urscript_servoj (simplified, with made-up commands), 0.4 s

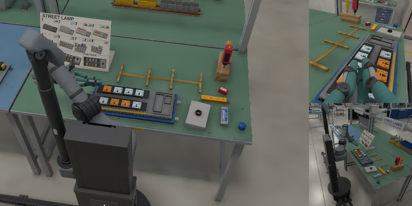R joints -55 -2 44 116 -81 102 -95, 426 149 148, 32 -89 -31, -55 -45 71, 11. Torso joints 688. Base. Camera -784 -263 1453, 65 6 -76, 14 -99 3
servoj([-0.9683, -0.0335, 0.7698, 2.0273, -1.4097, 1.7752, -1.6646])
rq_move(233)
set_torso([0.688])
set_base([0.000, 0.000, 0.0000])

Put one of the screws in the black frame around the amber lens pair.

servoj([-1.0313, -0.0722, 0.9247, 1.9588, -1.3922, 1.8925, -2.1958])
rq_move(239)
set_base([0.000, 0.000, 0.0001])
